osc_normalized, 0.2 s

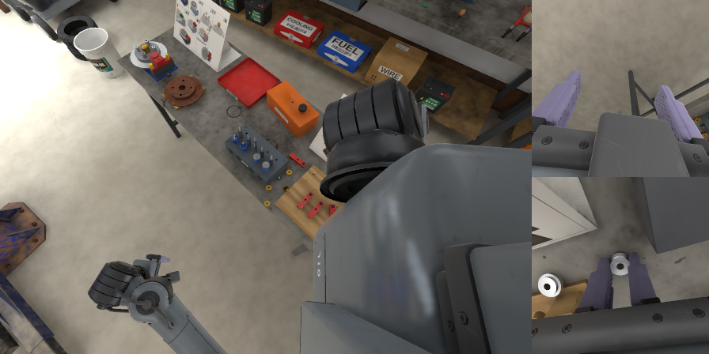R -296 -331 18, 0 0 -100, -68 73 0, 23. L 463 -8 302, 0 0 -100, 0 -100 0, 94. Base. Head -85 68. Camera 165 -57 1020, 3 -37 -93, -100 -9 0

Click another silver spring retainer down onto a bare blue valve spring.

[0.014, -0.012, 0.099, 0.000, 0.000, 0.000, 1.00, 0.000, 0.000, 0.000, 0.000, 0.000, 0.000, -1.00, 0.000, 0.000, 0.000, 0.000, 0.000]
